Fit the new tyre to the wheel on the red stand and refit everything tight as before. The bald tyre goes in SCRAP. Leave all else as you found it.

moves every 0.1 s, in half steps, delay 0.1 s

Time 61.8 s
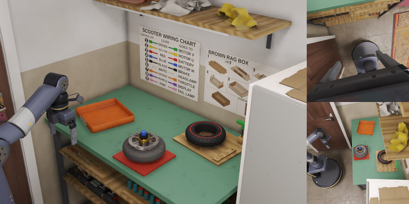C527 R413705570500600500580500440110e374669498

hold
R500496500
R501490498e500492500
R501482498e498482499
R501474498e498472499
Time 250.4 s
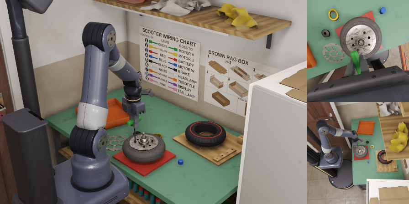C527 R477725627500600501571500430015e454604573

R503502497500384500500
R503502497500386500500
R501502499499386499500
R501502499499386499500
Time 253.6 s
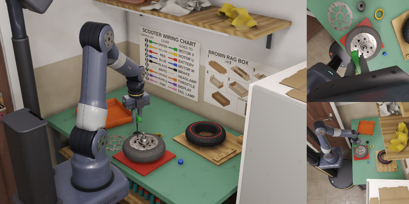C527 R480718624500600500594500534015e452602567

R509498492500614500500
R509498492500614500500
R509498492500612500500
R509498492501612501500
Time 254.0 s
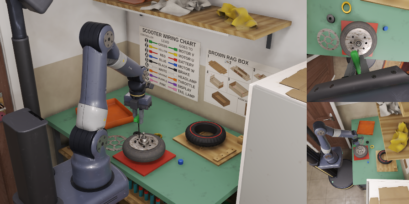C527 R482718622500600500588500452015e453602566

R509498492501614501500
R507498490500612500500
R507498490500614500500
R509500492500614500500
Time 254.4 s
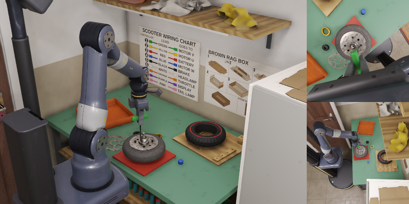C527 R484718621500600500523500403015e453602566

R509500492501612501500
R509500492501616501500
R509500492500614500500
R507500493500612500500
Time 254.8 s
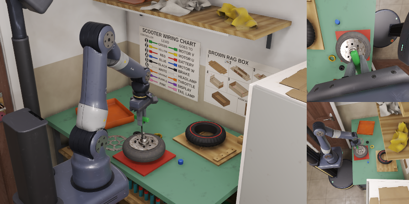C527 R486718619500600500441500419015e453601565

R507502493500614500500
R506504492500612500500
R504506493500604500500
R503504497500566500500
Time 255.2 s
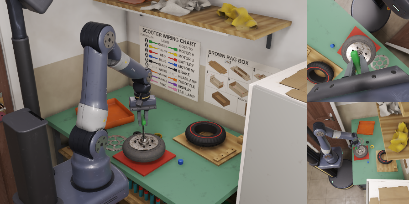C527 R487718618500600500400500491015e454602565

R501500499
hold
R500498497500500500500
R500502497
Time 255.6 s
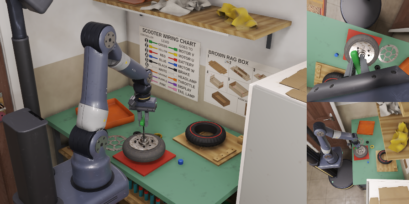C527 R488719618500600500402500520015e454602565

R500512497500502500500
R499522499
R500524500
R500522500
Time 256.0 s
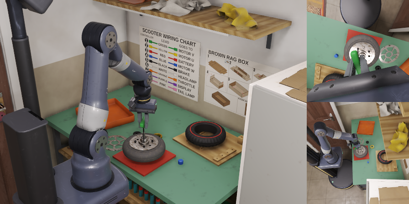C527 R487721617500600500402500521015e455602567

R501520499
R500516497
hold
R499502499
